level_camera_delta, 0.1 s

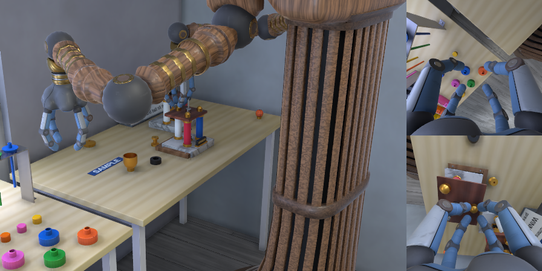R -92 683 2077, 0 100 0, -37 0 93, 29, tips 0 -24 179, 24 0 179, 0 24 179, -24 0 179. L -391 605 1456, 0 100 0, 63 0 77, 69, tips 0 45 179, 44 0 179, 0 -44 179, -44 0 179. Base. Camera 874, 1 37 93, 100 -2 0

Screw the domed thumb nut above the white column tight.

R500505501500486500501t500500500i501500500m500500500r500500500 L500500500500500500501t500501500i501500500m500499500r500500500 B500500500
